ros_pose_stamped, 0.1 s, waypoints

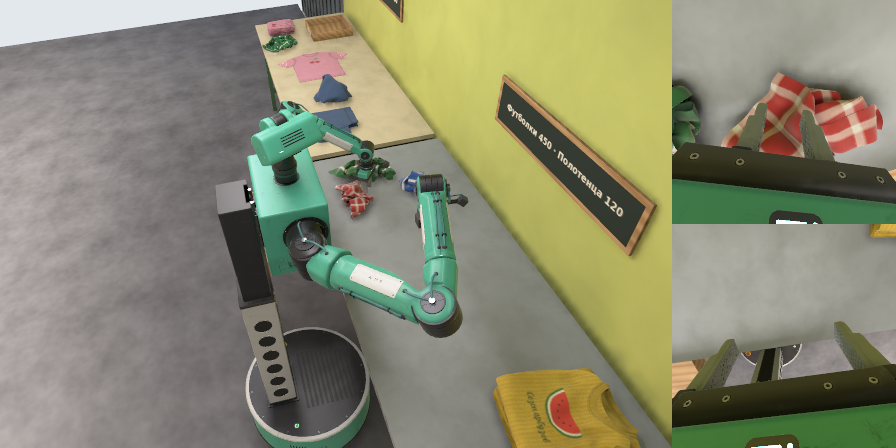R 446 -221 1249, 8 0 -100, 0 -100 0, 110. L 457 538 877, 1 0 -100, -60 -80 -1, 38. Base. Camera -23 -1190 2297, 13 73 -68, 97 -23 -6
right_pose: {position: {x: 0.4455, y: -0.2210, z: 1.2493}, orientation: {x: 0.999, y: 0.001, z: 0.040, w: 0.001}}
right_gripper: {position: 0.1100}
left_pose: {position: {x: 0.4569, y: 0.5385, z: 0.8770}, orientation: {x: -0.949, y: 0.315, z: -0.002, w: 0.003}}
left_gripper: {position: 0.0380}
base: {forward: 0.0000, left: 0.0000, turn_left: 0.000}

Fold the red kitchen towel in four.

right_pose: {position: {x: 0.4460, y: -0.2220, z: 1.2489}, orientation: {x: 0.999, y: 0.001, z: 0.040, w: 0.000}}
left_pose: {position: {x: 0.4569, y: 0.5395, z: 0.8797}, orientation: {x: -0.969, y: 0.248, z: -0.006, w: 0.002}}
base: {forward: -0.0001, left: 0.0005, turn_left: 0.000}
